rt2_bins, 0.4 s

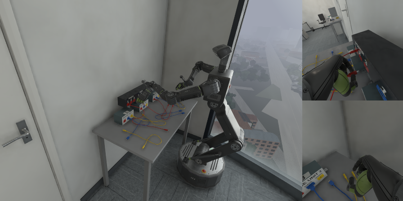R 480 -192 897, 60 22 -77, 34 -94 0, 11, tips 17 29 106, 18 65 108, 7 44 74, -10 40 66, -22 39 60. L 653 325 887, 41 0 -91, 0 -100 0, 1, tips 18 -35 106, 19 -56 108, 7 -45 63, -10 -43 57, -21 -41 51. Base. Camera -102 1433 1609, 43 -78 -46, -86 -51 5

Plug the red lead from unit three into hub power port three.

0 128 128 128 128 128 128 227 128 128 128 128 128 128 128 128 128 128 128 128 128 128 128 128 128 127 128 128 128 255 128 131 130 128 126 130 128 128 129 128 128 129 128 128 129 128 128 128
